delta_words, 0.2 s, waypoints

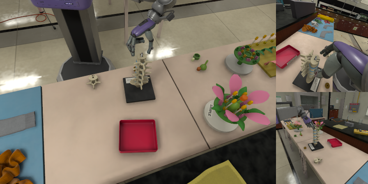R 41 502 508, 8 91 -40, -98 -1 -20, 57, tips 15 12 122, 24 84 123, 6 84 123, -8 31 78, -18 32 70. Base. Camera 1551, 5 86 51, 100 -6 0

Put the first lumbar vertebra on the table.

R right 3 down 11 near 17 cw 1 close 1t500500500i500499500m500500500r500500499l500500501 B501500500
